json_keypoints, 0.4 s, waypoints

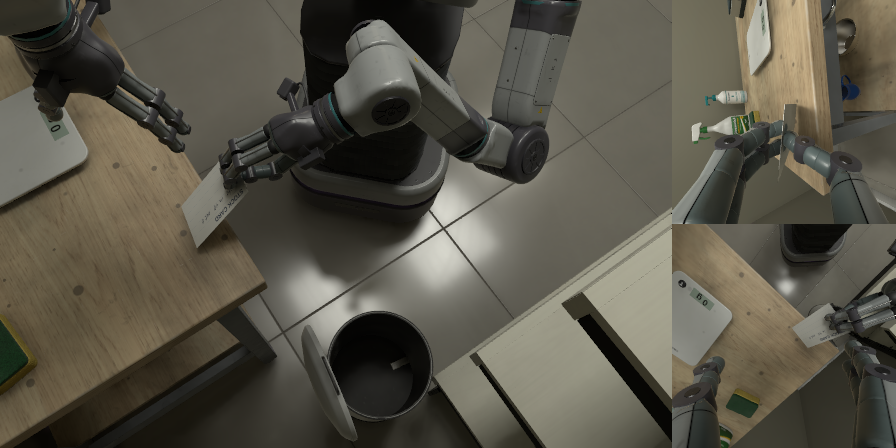R 611 -241 1118, 0 0 -100, 0 100 0, 126, tips 0 -75 146, 12 74 147, -12 74 147. L 591 -132 984, 41 -77 -49, -23 43 -87, 0, tips 0 6 142, 12 -4 146, -12 -4 145. Camera 879 70 1654, -35 -7 -94, -20 98 0
{"right": {"points": [611.5, -240.6, 1237.8, 611.3, -313.6, 1117.8, 611.2, -167.5, 1117.8], "thumb": [0.0, -74.9, 145.6], "index": [11.5, 73.6, 146.7], "middle": [-11.5, 73.6, 146.7]}, "left": {"points": [542.1, -39.8, 1042.8, 588.7, -128.0, 975.3, 593.2, -136.7, 992.8], "thumb": [0.0, 6.2, 142.1], "index": [11.5, -4.5, 145.6], "middle": [-11.5, -4.4, 145.4]}}

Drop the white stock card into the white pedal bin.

{"right": {"points": [611.4, -240.5, 1237.8, 611.3, -313.6, 1117.8, 611.2, -167.5, 1117.8]}, "left": {"points": [566.1, 44.8, 1069.1, 607.6, -40.6, 995.0, 613.1, -50.1, 1011.8], "thumb": [0.0, -15.9, 129.4], "index": [11.5, 19.0, 132.2], "middle": [-11.5, 18.0, 132.1]}}
